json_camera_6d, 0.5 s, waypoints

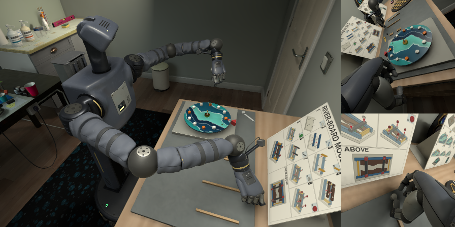R 297 307 723, 14 73 67, 37 59 -72, 14, tips 17 26 107, 18 67 108, 6 44 74, -9 40 66, -21 40 59. L 257 -173 1146, 5 77 64, -3 -64 77, 14, tips 18 -27 106, 17 -67 107, 7 -43 74, -10 -40 66, -21 -39 60. Base. Camera 742, -5 -77 -64
{"right": {"position": [0.297, 0.307, 0.723], "rotation": [0.919, -0.348, 0.185, 0.367, 0.587, -0.721], "gripper": 0.014, "thumb": [0.017, 0.026, 0.107], "index": [0.018, 0.067, 0.108], "middle": [0.006, 0.044, 0.074], "ring": [-0.009, 0.040, 0.066], "little": [-0.021, 0.040, 0.059]}, "left": {"position": [0.257, -0.173, 1.146], "rotation": [-0.998, 0.057, 0.012, -0.027, -0.638, 0.770], "gripper": 0.014, "thumb": [0.018, -0.027, 0.106], "index": [0.017, -0.067, 0.107], "middle": [0.007, -0.043, 0.074], "ring": [-0.010, -0.040, 0.066], "little": [-0.021, -0.039, 0.060]}, "base": [0.000, 0.000, 0.000]}

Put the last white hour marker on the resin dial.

{"right": {"position": [0.299, 0.326, 0.739], "rotation": [0.919, -0.347, 0.186, 0.367, 0.581, -0.727], "gripper": 0.014, "thumb": [0.017, 0.026, 0.107], "index": [0.018, 0.067, 0.108], "middle": [0.006, 0.044, 0.074], "ring": [-0.010, 0.040, 0.066], "little": [-0.021, 0.040, 0.060]}, "left": {"position": [0.257, -0.173, 1.146], "rotation": [-0.998, 0.057, 0.012, -0.027, -0.638, 0.770], "gripper": 0.013, "thumb": [0.017, -0.026, 0.106], "index": [0.017, -0.067, 0.107], "middle": [0.007, -0.043, 0.074], "ring": [-0.010, -0.040, 0.066], "little": [-0.021, -0.039, 0.060]}, "base": [0.000, 0.000, 0.000]}
